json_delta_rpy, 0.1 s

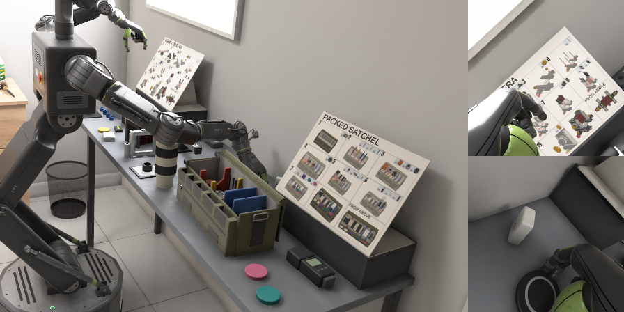R 606 -456 14, 0 0 -100, 34 -94 0, 62, tips 15 7 125, 25 84 125, 7 84 125, -10 40 61, -21 39 55. L 420 355 362, 16 -5 -99, -97 15 -17, 41, tips 15 -8 124, 15 -85 125, 6 -44 74, -10 -40 66, -22 -39 59. Base. Camera -376 -1805 814, 50 78 -38, 86 -50 12

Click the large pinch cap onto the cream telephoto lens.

{"right": {"position": {"x": -0.6, "y": 1.0, "z": 3.2}, "rotation": {"roll": 0.0, "pitch": 0.0, "yaw": 0.2}, "grip": 0.49, "little": {"little_x": -0.2, "little_y": 0.1, "little_z": -1.2}}}
